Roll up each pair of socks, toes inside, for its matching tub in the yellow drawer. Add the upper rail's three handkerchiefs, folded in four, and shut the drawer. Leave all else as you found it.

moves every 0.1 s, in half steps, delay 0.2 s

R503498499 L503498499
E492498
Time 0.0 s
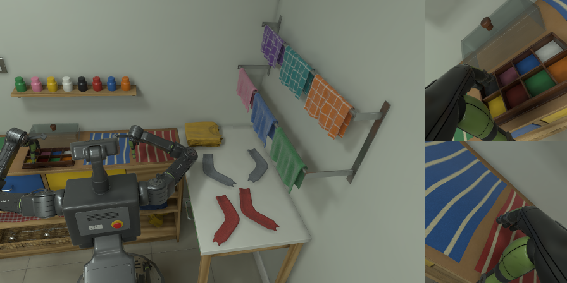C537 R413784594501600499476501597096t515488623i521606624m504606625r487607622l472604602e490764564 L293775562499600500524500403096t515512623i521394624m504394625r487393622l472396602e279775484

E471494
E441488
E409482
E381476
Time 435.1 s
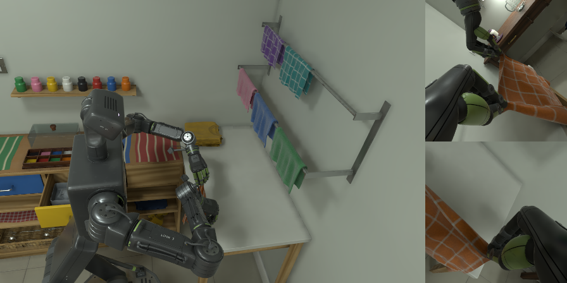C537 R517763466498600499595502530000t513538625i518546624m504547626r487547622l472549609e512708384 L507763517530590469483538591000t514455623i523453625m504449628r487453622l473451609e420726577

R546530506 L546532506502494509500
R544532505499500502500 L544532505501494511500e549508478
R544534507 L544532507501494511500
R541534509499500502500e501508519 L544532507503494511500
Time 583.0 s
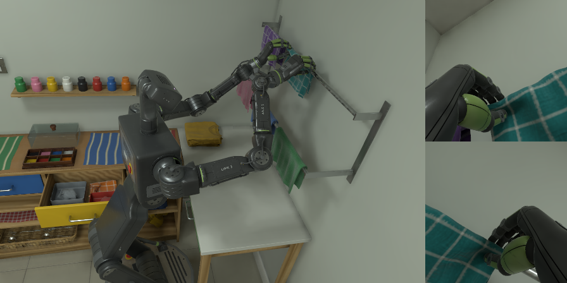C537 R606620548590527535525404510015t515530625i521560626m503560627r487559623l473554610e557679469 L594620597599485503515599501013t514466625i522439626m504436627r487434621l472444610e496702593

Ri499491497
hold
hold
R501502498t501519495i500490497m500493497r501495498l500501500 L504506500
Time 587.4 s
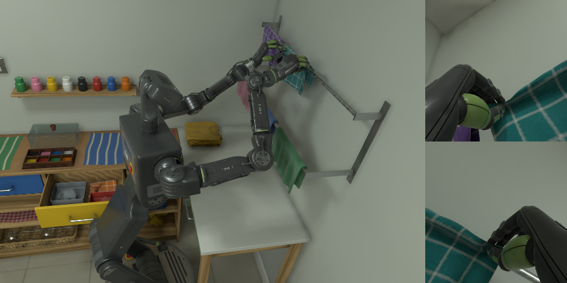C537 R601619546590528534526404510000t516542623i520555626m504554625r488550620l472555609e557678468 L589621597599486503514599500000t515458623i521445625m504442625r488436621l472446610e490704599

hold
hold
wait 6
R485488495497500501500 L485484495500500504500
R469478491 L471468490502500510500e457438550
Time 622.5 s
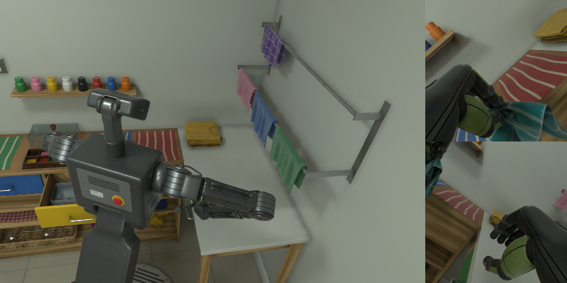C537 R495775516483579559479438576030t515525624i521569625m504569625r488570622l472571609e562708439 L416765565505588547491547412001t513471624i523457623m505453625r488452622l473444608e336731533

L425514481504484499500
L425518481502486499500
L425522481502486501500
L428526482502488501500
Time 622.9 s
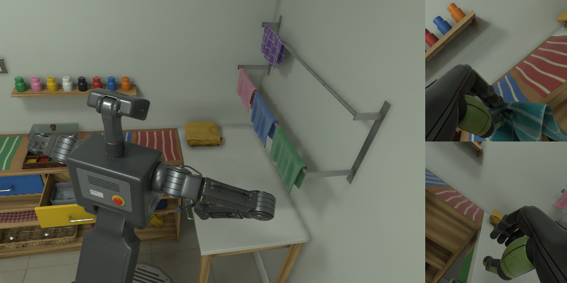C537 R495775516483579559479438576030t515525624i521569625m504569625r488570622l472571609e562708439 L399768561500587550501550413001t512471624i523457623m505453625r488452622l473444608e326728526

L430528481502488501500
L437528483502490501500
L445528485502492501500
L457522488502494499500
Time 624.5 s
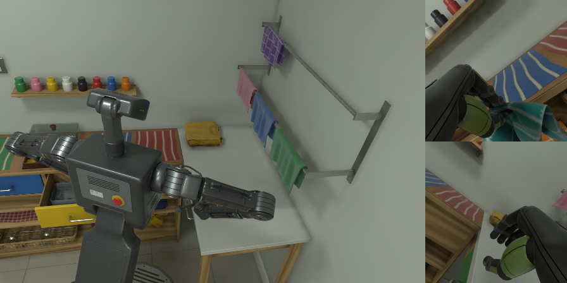C537 R495775516483579560479438576030t515525624i521569625m504569625r488570622l472571609e562708439 L375778555493585552512553416001t512471624i523457623m505453626r488452622l473444608e313719513

hold
hold
hold
hold
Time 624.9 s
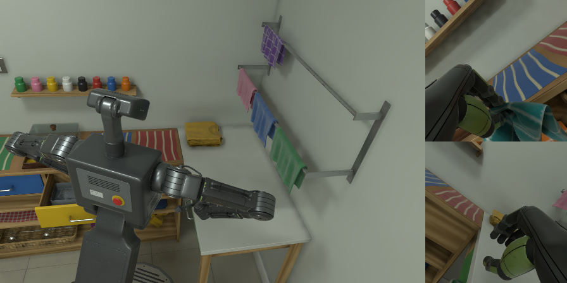C537 R495775516483579560479438576030t515525624i521569625m504569625r488570622l472571609e562708439 L375778555493585552512553416001t512471624i523457623m505453626r488452622l473444608e313719513

hold
hold
L501506496
L503516489
L503526482e511518507
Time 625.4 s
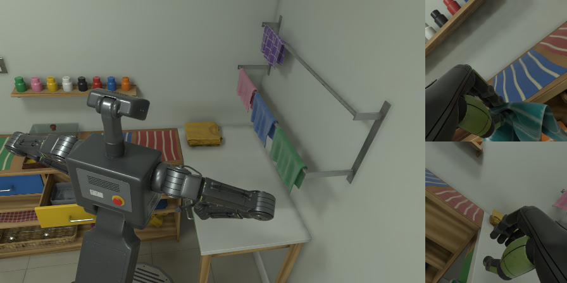C537 R495775516483579560479438576030t515525624i521569625m504569625r488570622l472571609e562708439 L375778555493585553512553416001t512471624i523457623m505453626r488452622l473444608e313719513

L504534480
L504538480
L504538478
L504538478498500501500
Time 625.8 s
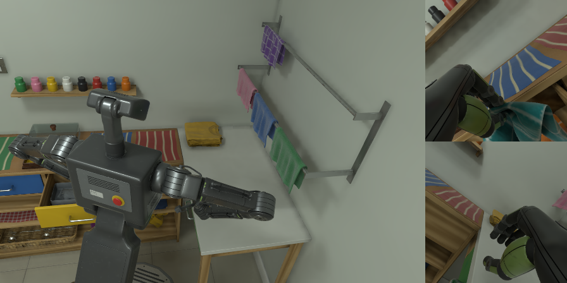C537 R495775516483579560479438576030t515525624i521569625m504569625r488569622l472571609e562708439 L376785552493585553512553416001t512471624i523457623m505453626r488452622l473444608e315723514

L504538478498500499500
L503538480496500499500
L504538484496500499500
L501538496496500499500
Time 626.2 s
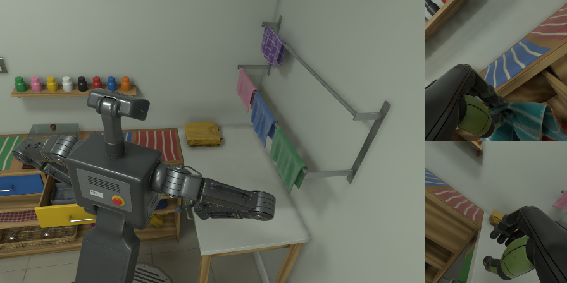C537 R495775516483579560479438576030t515525624i521569625m504569625r488570622l472571609e562708439 L377794547493585551512552415001t512471624i523457623m505453626r488452622l473444608e317729513

L498536509
L494532523
L493528531
L492524536
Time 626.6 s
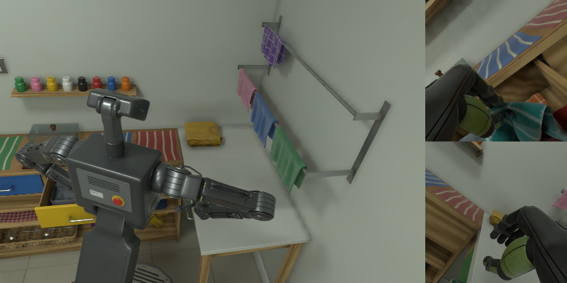C537 R495775516483579560479438576030t515525624i521569625m504569625r488570622l472571609e562708439 L377802547493587550512550414001t512471624i523457623m505453626r488452622l473444608e320733512

L492524536e508498514
L494524535498500501500
L493524533
L493526531496500499500
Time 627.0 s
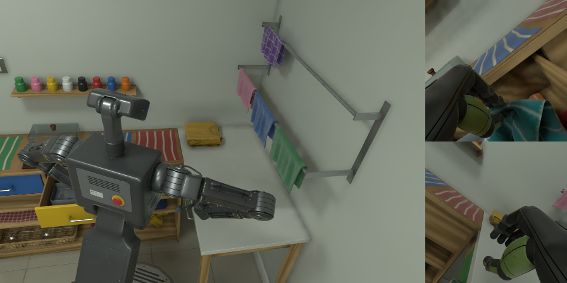C537 R495775516483579560479438576030t515525624i521569625m504569625r488570622l472571609e562708439 L375808555493587549512550414001t512471624i523457623m505453626r488452622l473444608e321733514

L492528529
L495528526496500499500
L496526520496500499500
L496520514
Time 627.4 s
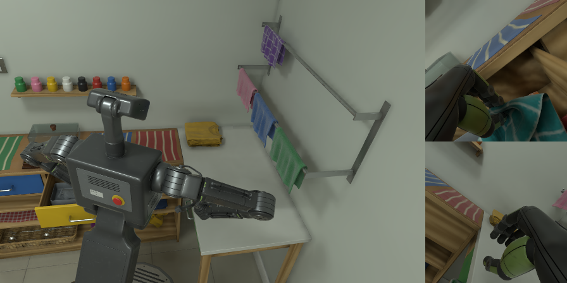C537 R495775516483579560479438576030t515525624i521569625m504569625r488570622l472571609e562708439 L374815562493588547512548413001t512471624i523457623m505453626r488452622l473444608e323734516

L498516509498500501500
L499508504
hold
hold
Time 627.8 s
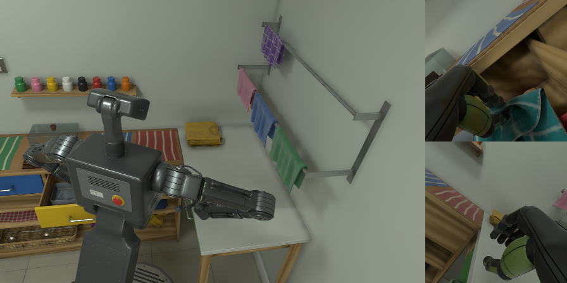C537 R495775516483579560479438576030t515525624i521569625m504569625r488570622l472571609e562708439 L374819565494589545512545412001t512471624i523457623m505453626r488452622l473444608e325736517

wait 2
L500500500
L498506501498500499500
L498510501
L499510502498500499500
L499508502
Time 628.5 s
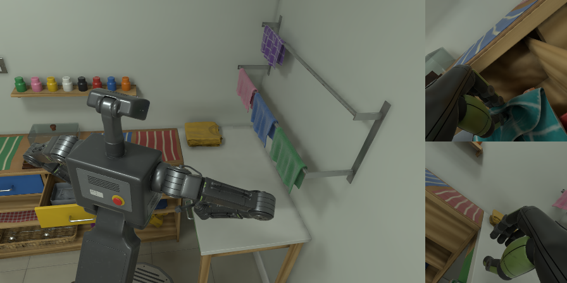C537 R495775516483579560479438576030t515525624i521569625m504569625r488570622l472571609e562708439 L374820565494589544513545412001t512471624i523457623m505453626r488452622l473444608e325736517

L499508504498500501500
L499508502496500499500
L499508502
L497508505498500499500
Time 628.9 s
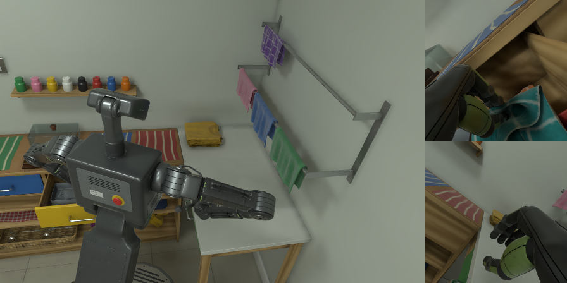C537 R495775516483579560479438576030t515525624i521569625m504569625r488570622l472571609e562708439 L373822566494590543513543411001t512471624i523457623m505453626r488452622l473444608e325737517

L499510504496500499500
L499508504496498499500
L499508504496500499500
L499508504496500499500
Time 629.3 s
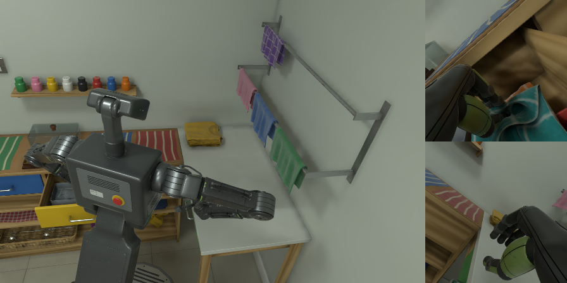C537 R495775516483579560479438576030t515525624i521569625m504569625r488570622l472571609e562708439 L373825567495591540513540410001t512471624i523457623m505453626r488452622l473444608e326737517

L497508505496500501500
L497506505
L498506507498500499500
L498508507498500499500e505498509
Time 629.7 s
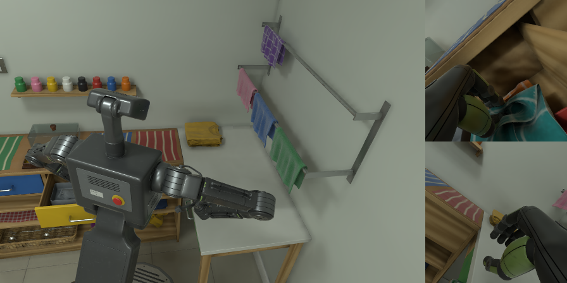C537 R495775516483579560479438576030t515525624i521569625m504569625r488570622l472571609e562708439 L373827568495593537514538408001t512471624i523457623m505453625r488452622l473444608e327737518

L498508507
L498506507
L500506506
L498506507
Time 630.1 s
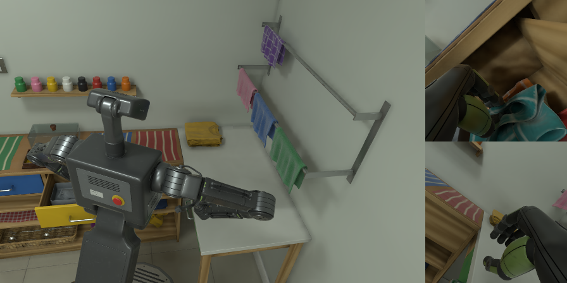C537 R495775516483579560479438576030t515525624i521569625m504569625r488570622l472571609e562708439 L372829570495593536514536408001t512471624i523457623m505453625r488452622l473444608e328737519

L498506507
L498504507
L498504509
L497504509
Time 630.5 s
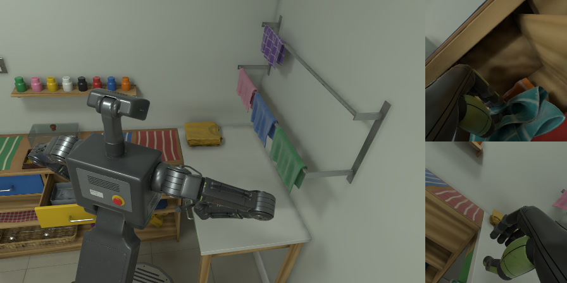C537 R495775516483579560479438576030t515525624i521569625m504569625r488570622l472571609e562708439 L372830571495593536514536408001t512471624i523457623m505453625r488453622l473444608e329738519

L497504509
L497502509502500501500
L498502509504500501500
L498502509
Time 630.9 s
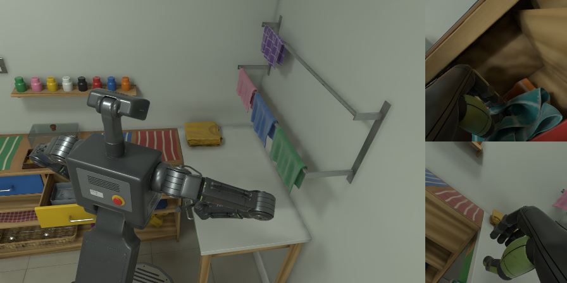C537 R495775516483579560479438576030t515525624i521569625m504569625r488570622l472571609e562708439 L372832574495593536514536408001t512471624i523457623m505453625r488453622l473444608e329739520

L498502509504500501500
L498500509
L498500507504500501500
L497500505
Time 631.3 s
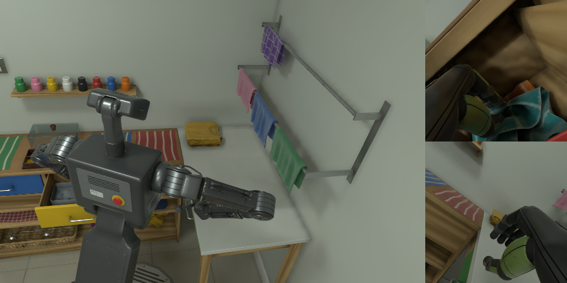C537 R495775516483579560479438576030t515525624i521569625m504569625r488570622l472571609e562708439 L371832576495592539513539409001t512471624i523457623m505453625r488453622l473444608e331740520

hold
hold
hold
hold
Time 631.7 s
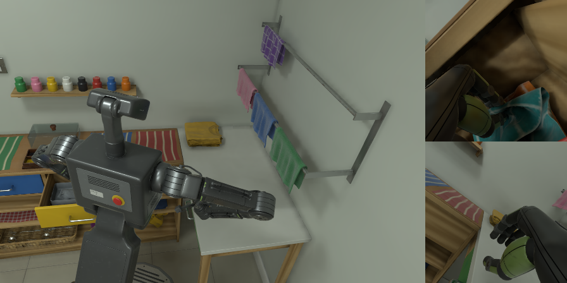C537 R495775516483579560479438576030t515525624i521569625m504569625r488570622l472571609e562708439 L371833577494591540513541410001t512471624i523457623m505453625r488453622l473444608e331741520

Lt504482495i497504498m500503497r500499500l500499501
L500498500t503489499i498496501m499495499r500493500l500497501
Lt503494501i499487502m499489500r500492500l500496500
L501498502i500485503m500490501r500492500
Lt502497500i500484501m500492500r500494499l500498500
Li500494500m500497500
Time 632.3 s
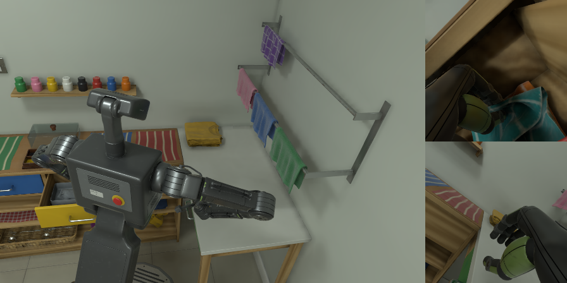C537 R495775516483579560479438576030t515525624i521569625m504569625r488570622l472571609e562708439 L371833577494591540513541410004t514466624i521449625m504445625r488446622l472441609e331741520

Li500500499m500499500r500498500
Lt500503500i500500499m500498500r500497500l500497500
hold
L498498501r500498500
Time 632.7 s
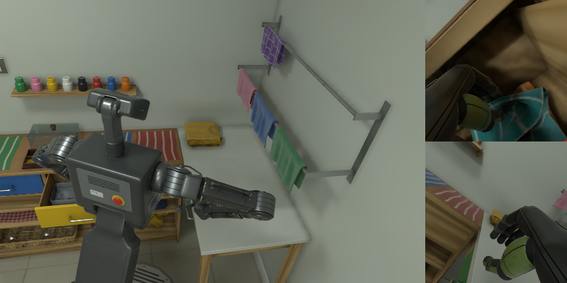C537 R495775516483579560479438576030t515525624i521569625m504569625r488570622l472571609e562708439 L371833578494591540513541410009t515464624i521440625m504440625r488441621l472439609e331741520

hold
Lt500503500i500498500m500497500r500497500l500497500
Lt500503500
L500498500t500505500i500496500m500496500r500495500l500496500
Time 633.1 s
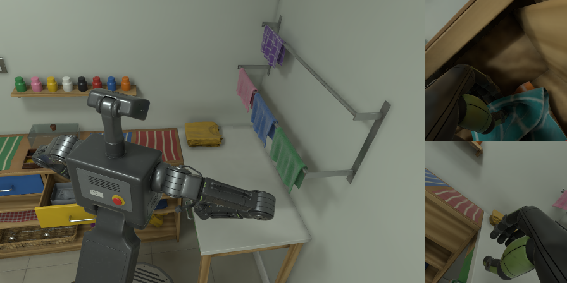C537 R495775516483579560479438576030t515525624i521569625m504569625r488570622l472571609e562708439 L371833578494591540513541410014t515467624i521438625m504439625r488439621l472436609e331740520

hold
L501496502
hold
Lt500501500i500498500m500498500r500499500l500498500
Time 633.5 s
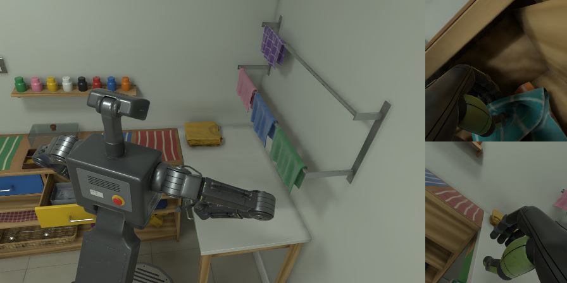C537 R495775516483579560479438576030t515525624i521569625m504569625r488570622l472571609e562708439 L371833578494591540513541410023t515472624i521434625m504434625r488433621l472432609e331740520

Lt500501500
hold
L498500499
hold
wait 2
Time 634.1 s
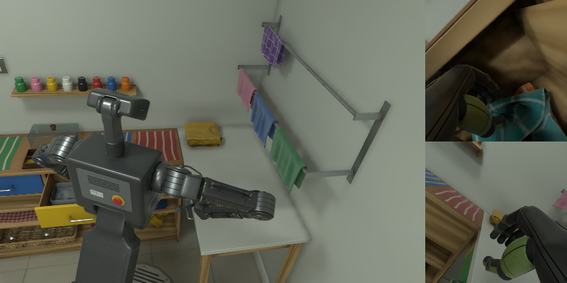C537 R495775516483579560479438576030t515525624i521569625m504569625r488570622l472571609e562708439 L371833578494591540513541410026t515473624i521432625m504432625r488432621l472430609e331740520

L501498498t500498500r500503500l500503500
L501496496t501492499i500503500m500502500r500505500l500505500
L500498494t500495500i500504500m500505500l500505500
L500498494r500503500
Li500504500m500504500
Lt500496499i500502500m500501500r500503500l501503500
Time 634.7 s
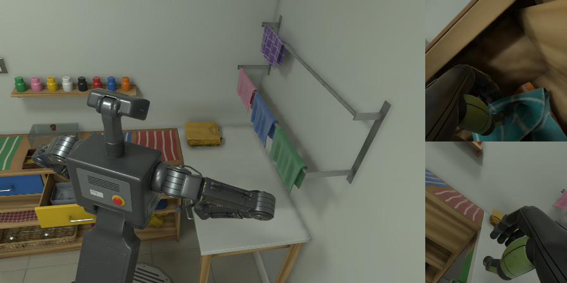C537 R495775516483579560479438576030t515525624i521569625m504569625r488570622l472571609e562708439 L371832578494591540513541410018t515468624i521435625m504434625r488437621l472434609e331740520

Lt501488497i500505499m500503499r500504500l501504500
Lt500498500i500501500m500501500r500504500l500504500
Lt501494498i500504499m500503499r500503500l500503500
Lt500503502i500501501m500502501r500503500l500503500
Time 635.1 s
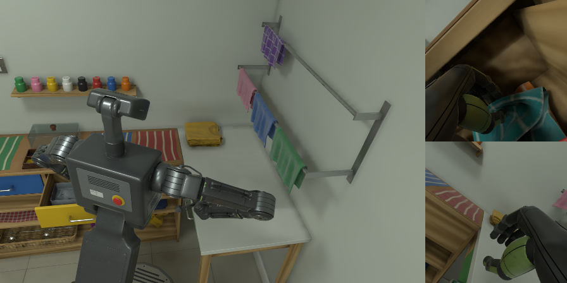C537 R495775516483579560479438576030t515525624i521569625m504569625r488570622l472571609e562708439 L371832577494591540513541410010t515464623i521439625m504438625r488440622l473438609e331740520

Lt500500502i500503501m500504501r500505500l500505500
Li500503501m500504501r500505500l500505500
Lt500496500i500505500m500506500r500505500l500505500
Lt500494500i500506500m500506500r500505500l500505500
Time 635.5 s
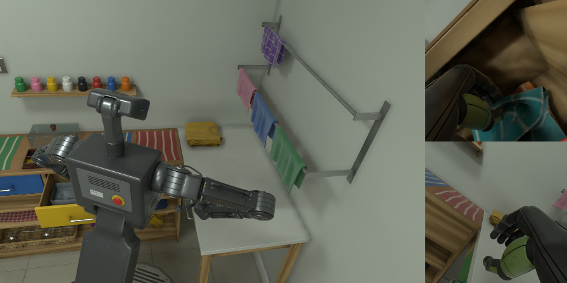C537 R495775516483579560479438576030t515525624i521569625m504569625r488570622l472571609e562708439 L371832577494591540513541410006t515462624i521441625m504441626r488444622l472442609e331740520

Lt500494500i500506500m500506500r500505500l500505500
Lt500493499i500507499m500507499r500504500
Li499505498m500503498
Lt500485495i499510497m501505497
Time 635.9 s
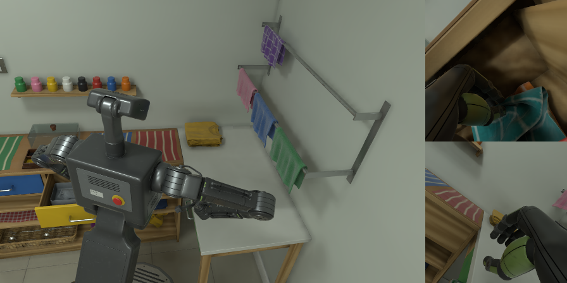C537 R495775516483579560479438576030t515525624i521569625m504569625r488570622l472571609e562708439 L371832577494591540513541410000t515460626i521446627m504447627r487451622l472449609e331740520

Lt501476491i498513495m501507496
Lt502472489i498515494m501508496
hold
hold
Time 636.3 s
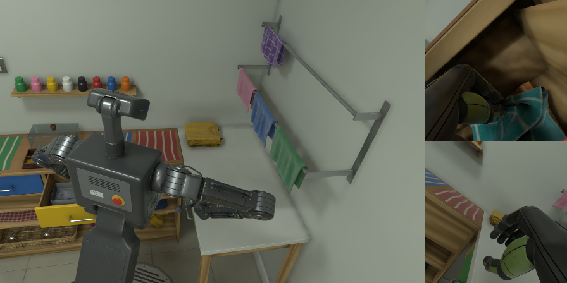C537 R495775516483579560479438576030t515525624i521569625m504569625r488570622l472571609e562708439 L371832577494591540513541410000t516460626i521447626m504449626r488453622l472451609e331740520

hold
L499498498498500501500i502516494
L500498494
L501496489496500499500
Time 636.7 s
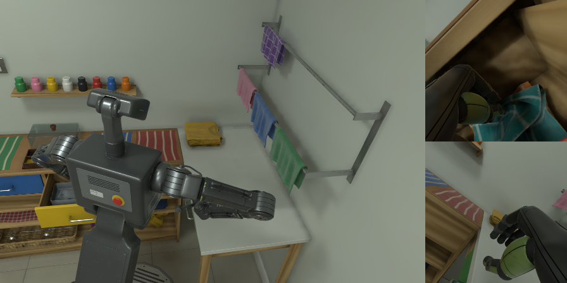C537 R495775516483579560479438576030t515525624i521569625m504569625r488570622l472571609e562708439 L371832577494591540513541410000t514459626i518447626m504449626r488453622l472451609e331740520

L500496487
L501496489498500499500
L503496489496500499500m501506497
L501494489
